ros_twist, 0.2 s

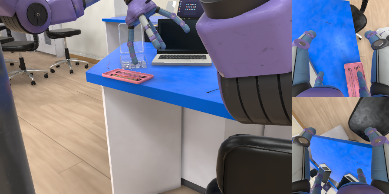R 679 -365 961, 52 -9 -85, -13 98 -18, 195, tips 0 -110 179, 109 0 179, 0 109 179, -109 0 179. L 706 149 897, 10 -54 -84, -86 -47 20, 195, tips 0 109 179, 109 0 179, 0 -109 179, -109 0 179. Camera -105 -419 1078, 73 58 -36, 61 -79 -4

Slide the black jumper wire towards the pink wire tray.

right_twist: {linear: {x: 0.000, y: 0.000, z: 0.000}, angular: {x: 0.00, y: 0.00, z: 0.00}}
right_gripper: {position: 0.195}
right_thumb: {thumb_x: 0.000, thumb_y: 0.000, thumb_z: 0.000}
right_index: {index_x: 0.000, index_y: 0.000, index_z: 0.000}
right_middle: {middle_x: 0.000, middle_y: 0.000, middle_z: 0.000}
right_ring: {ring_x: 0.000, ring_y: 0.000, ring_z: 0.000}
left_twist: {linear: {x: 0.006, y: -0.078, z: -0.004}, angular: {x: -0.07, y: 0.06, z: 0.08}}
left_gripper: {position: 0.174}
left_thumb: {thumb_x: 0.000, thumb_y: -0.035, thumb_z: 0.000}
left_index: {index_x: -0.037, index_y: 0.000, index_z: 0.001}
left_middle: {middle_x: 0.000, middle_y: 0.034, middle_z: 0.001}
left_ring: {ring_x: 0.036, ring_y: 0.000, ring_z: 0.001}
